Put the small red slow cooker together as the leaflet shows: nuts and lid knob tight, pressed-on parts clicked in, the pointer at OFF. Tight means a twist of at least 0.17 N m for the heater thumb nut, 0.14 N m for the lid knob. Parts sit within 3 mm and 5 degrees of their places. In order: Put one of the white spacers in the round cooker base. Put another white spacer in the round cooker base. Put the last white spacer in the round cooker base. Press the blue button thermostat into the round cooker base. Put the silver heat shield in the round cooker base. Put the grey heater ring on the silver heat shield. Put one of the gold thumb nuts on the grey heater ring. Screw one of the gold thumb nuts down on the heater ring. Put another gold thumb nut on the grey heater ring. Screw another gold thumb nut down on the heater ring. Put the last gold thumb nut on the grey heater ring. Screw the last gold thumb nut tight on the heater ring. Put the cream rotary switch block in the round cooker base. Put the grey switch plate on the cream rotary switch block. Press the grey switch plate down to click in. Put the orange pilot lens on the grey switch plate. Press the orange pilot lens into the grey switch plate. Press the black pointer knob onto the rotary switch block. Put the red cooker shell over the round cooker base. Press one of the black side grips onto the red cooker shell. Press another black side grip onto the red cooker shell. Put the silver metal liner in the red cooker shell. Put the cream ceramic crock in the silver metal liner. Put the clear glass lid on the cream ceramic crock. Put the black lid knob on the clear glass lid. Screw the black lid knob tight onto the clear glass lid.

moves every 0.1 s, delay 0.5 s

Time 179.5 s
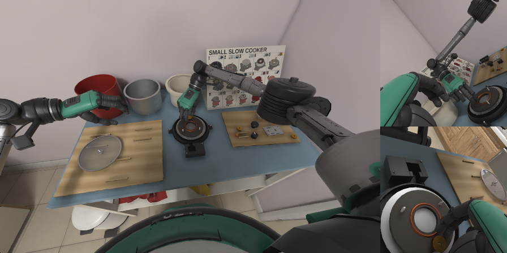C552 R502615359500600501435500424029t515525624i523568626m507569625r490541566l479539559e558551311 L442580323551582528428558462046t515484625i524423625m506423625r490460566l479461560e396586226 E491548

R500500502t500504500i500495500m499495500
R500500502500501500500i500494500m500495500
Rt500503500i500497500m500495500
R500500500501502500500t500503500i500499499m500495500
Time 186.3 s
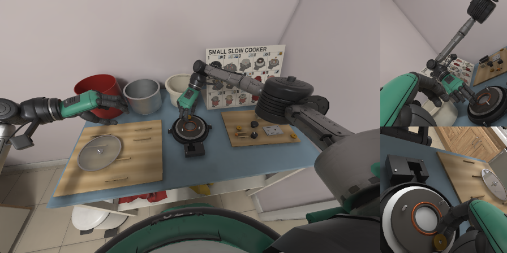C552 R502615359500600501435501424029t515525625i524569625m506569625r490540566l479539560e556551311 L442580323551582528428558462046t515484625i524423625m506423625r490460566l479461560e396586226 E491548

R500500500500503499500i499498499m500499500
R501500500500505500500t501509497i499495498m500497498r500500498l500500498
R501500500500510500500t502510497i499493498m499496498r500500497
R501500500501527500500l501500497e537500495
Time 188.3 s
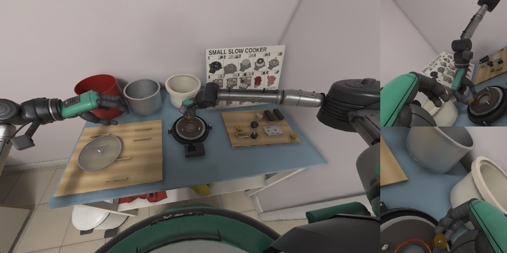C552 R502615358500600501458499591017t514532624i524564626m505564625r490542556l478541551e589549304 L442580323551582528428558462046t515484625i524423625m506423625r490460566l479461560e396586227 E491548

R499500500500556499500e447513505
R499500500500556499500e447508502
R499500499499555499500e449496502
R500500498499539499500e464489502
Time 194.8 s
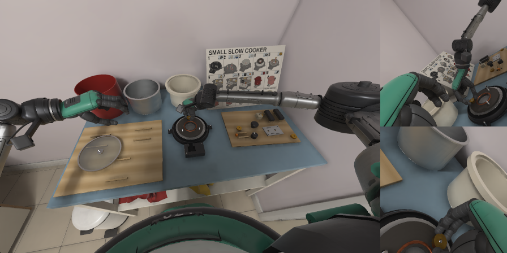C552 R502616358500600500467500594017t515532624i524564626m506564625r490542557l478542551e587551304 L442580323551582528428558462046t515484625i524423625m506423625r490460566l479461560e396586226 E491548

R499499500500555499500e448508502
R499500499500555500500e449494503
R499499499500539499500e464488503
R499499499500517499500
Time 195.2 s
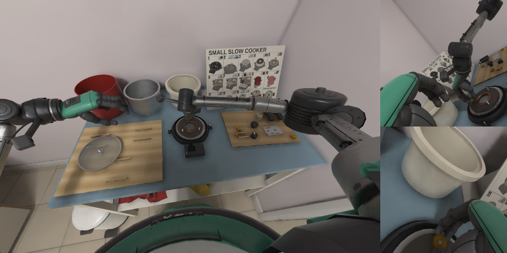C552 R502616358499600502546499589017t515531624i524564625m506563625r490542556l478542551e568558308 L442580323551582528428558461046t515484625i524423625m506423625r490460566l479461560e396586226 E491548

hold
hold
R499498499499499501500t501510497i499495498m500495498r500501500
R499497500498498501500t500502500i500499500m500499500r500501500e502494502
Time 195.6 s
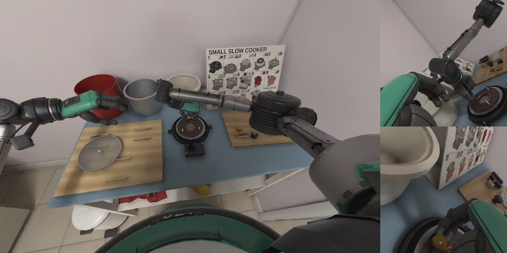C552 R501616358500600502596499530017t514531624i524563625m506563625r490542556l478542551e549557309 L442580323551582528428558462046t515484625i524423625m506423625r490460566l479461560e396586226 E491548

R499497500499498501500t500499500i500501500m500501500r500499500e502491503
R500497499500494501500t500498500i500501500m500501500r500499500e506492503
R500498499500475501500t500498500i500501500m500501500
R501500500500455500500t500497500i500502500m500502500
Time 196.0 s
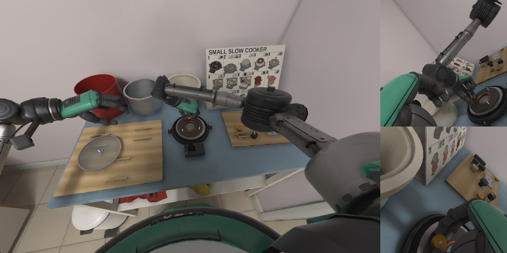C552 R501615358501600502597499523017t515531624i524563626m506563625r490542556l478542551e548556309 L442580323551582528428558461046t515484625i524423625m506423625r490460566l479461560e396586226 E491548

R502500500500446500500t500497500i500503499m500503499e546486502
R502500499500444500500
R502500499500444500500t500498500r500499502l500499501
R501500500500444501500r500499506l501498505
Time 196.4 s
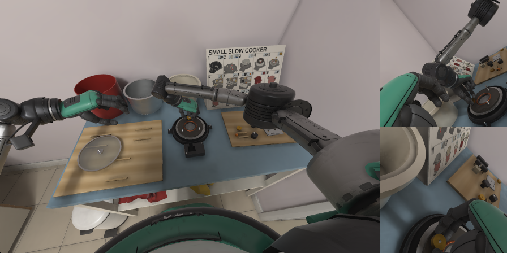C552 R501615358499600501595501532021t514530624i524566626m506566626r490542556l478542551e553553311 L442580323551582528428558462046t515484625i524423625m506423625r490460566l479461560e396586226 E491548

R501499500500444501500l500498504
R502499500500445501500t501499500l500500504
R502500500500450501500i499500500r500500502l500499504e529487489
R501500501500455501500r500500502l501499504
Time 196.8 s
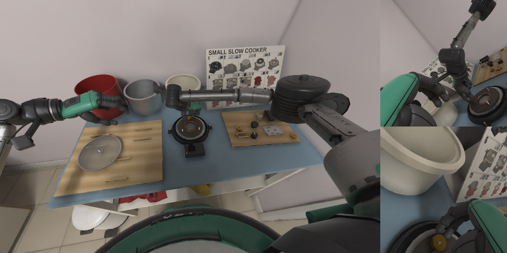C552 R501615358500600500543500590027t514527624i524569625m506568625r490542556l478542551e573548310 L442580323551581528428558462046t515484625i524423625m506423625r490460566l479461560e396586226 E491548

R501500502500459501500r500500502
R502499502499464501500r500500502
R501499502499467502500r500500502
R500499502500467502500
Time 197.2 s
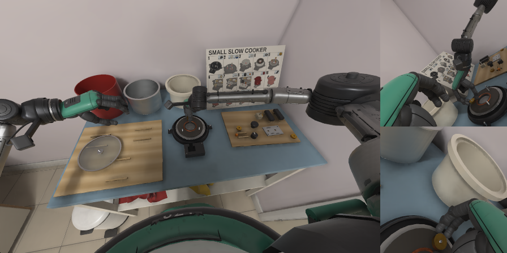C552 R502615358500600500463501593028t515526624i524569625m506569625r490541562l478540556e588544305 L442580323551581528428558462046t515484625i524423625m506423625r490460566l479461560e396586226 E491548

R500499502500465501500e492519501
R499499502500462501500e486531501
R500500501500460501500e478531503
R501501501500454500500
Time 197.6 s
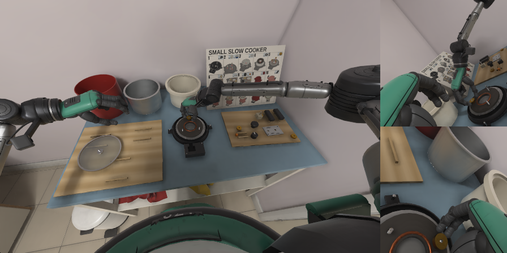C552 R502615358501600500418501557029t515525624i523569625m506569625r490541565l479539559e591540304 L442580323551582528428558462046t515484625i524423625m506423625r490460566l479461560e396586226 E491548

R500499501500451500500
R499499500500467500500
R499499500500488500500
hold
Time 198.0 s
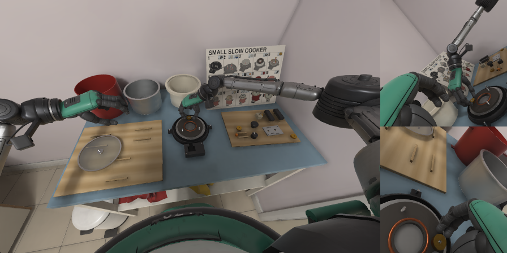C552 R502614359499600500400499507029t515525624i523569625m506569625r490541566l479539559e585551305 L442580323551582528428558461046t515484625i524423625m506423625r490460566l479461560e396586226 E491548

R501500500
Rt500501500i500499500m500498500
R500501501501500499500t500503500i500497500m500496500
R499501501502500499500m500496500
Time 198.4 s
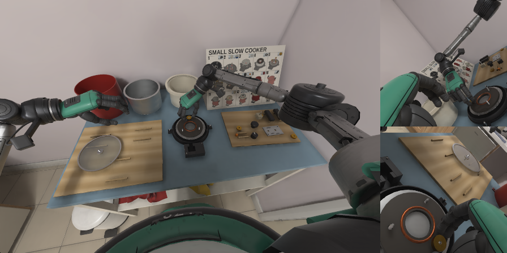C552 R502615359499600499411499454029t515525624i523569625m506569625r490541566l479539559e572553309 L442580323551582528428558461046t515484625i524423625m506423625r490460566l479461560e396586226 E491548

Rt500503500i500497500m500496500
Rt500503500i500497500m500496500
R501499500500501500500i500497500m500496500
R501500500500503500500t500503500i500496500m500501500
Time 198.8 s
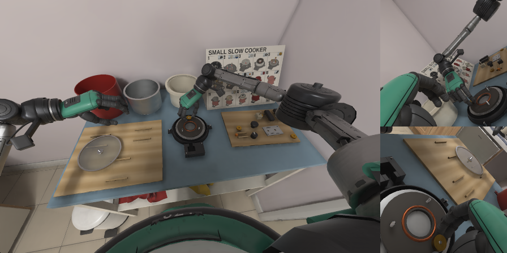C552 R502615359499600499411499454028t515526624i523569625m506568625r490541566l479539559e571553309 L442580323551582528428558462046t515484625i524423625m506423625r490460566l479461560e396586226 E491548

R501500500500505500500i500499500m500498499
R501500500500510500500t500508498i499497499m500495498r500500498l500501498
R501500500500528499500t501509498m500494498r500500497l501500497e528497492
R501501499500544500500t501509497i499496498l501500497
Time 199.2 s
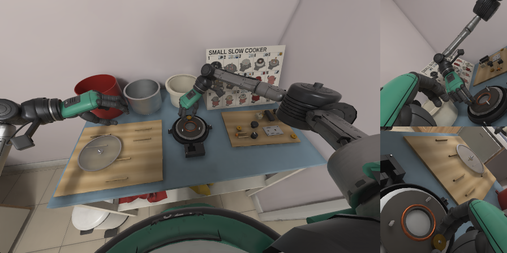C552 R502615359500600501411500454021t515529624i523565625m506564625r490541566l479539559e572553309 L442580323551582528428558462046t515484625i524423625m506423625r490460566l479461560e396586226 E491548

R502501499501546501500r500500497l501501498
R501501499501542500500t502509497i499494498m500494497r500500497l501500498e527487491
R501501499500539500500t502510497m500492497l500500498
R500501498500538501500t502511497i499493499r500500497l500500498
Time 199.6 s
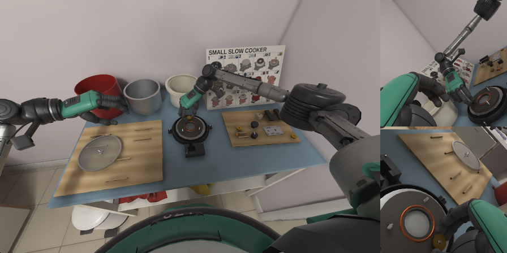C552 R502615359500600501406501466018t515531624i523565625m506563625r490541565l479539558e578553307 L442580323551582528428558462046t515484625i524423625m506423625r490460566l479461560e396586226 E491548

R500500498500537501500l500500498
R500500498501535500500r500501497l500501498
R500500500500498500500
hold
